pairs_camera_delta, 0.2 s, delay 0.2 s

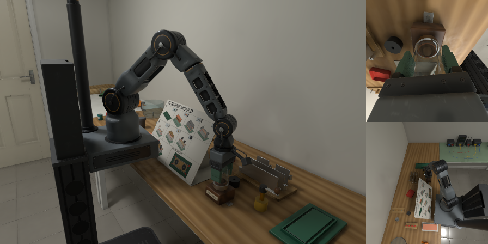R 142 192 851, -1 95 31, -66 22 -72, 62. Base. Camera 1364, 2 -95 -31

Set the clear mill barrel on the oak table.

position x=-1 y=+0 z=+0 rotation rx=+0.1 ry=+1.2 rz=+0.1 grip=+7 | base forward=+0 left=+0 turn_left=+0.0
